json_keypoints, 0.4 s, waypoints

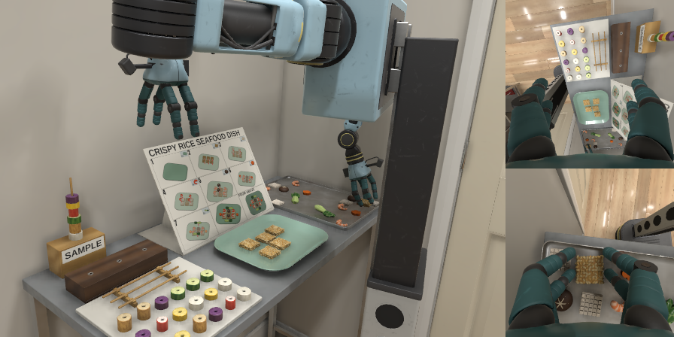R 39 -502 41, -42 4 -91, 11 99 0, 36, tips 19 -27 131, 19 25 131, -19 30 132, -19 -30 131. L 341 238 391, 0 0 -100, 93 -36 0, 112, tips 19 66 131, 19 -66 131, -19 -66 131, -19 66 131. Base. Camera -134 899 560, 38 -87 -30, -91 -41 4
{"right": {"points": [88.5, -507.6, 150.1, 35.6, -530.2, 41.2, 41.5, -474.5, 41.1], "thumb": [18.6, -26.8, 130.9], "index": [18.6, 25.5, 130.6], "middle": [-18.6, 29.8, 131.6], "ring": [-18.6, -30.1, 131.4]}, "left": {"points": [341.3, 237.6, 510.7, 402.8, 214.3, 390.7, 280.1, 262.0, 390.8], "thumb": [18.6, 66.1, 131.0], "index": [18.6, -66.1, 131.0], "middle": [-18.6, -66.1, 131.0], "ring": [-18.6, 66.1, 131.0]}, "base": [0.0, 0.0, 0.000]}

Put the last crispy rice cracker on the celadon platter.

{"right": {"points": [88.3, -506.4, 159.0, 34.9, -530.6, 50.1, 41.3, -471.2, 50.2], "thumb": [18.6, -28.0, 131.1], "index": [18.6, 28.5, 130.9], "middle": [-18.6, 27.9, 131.6], "ring": [-18.6, -27.3, 131.5]}, "left": {"points": [341.2, 240.2, 510.5, 402.6, 215.4, 390.6, 280.1, 263.9, 390.3]}, "base": [0.2, -0.1, 0.000]}
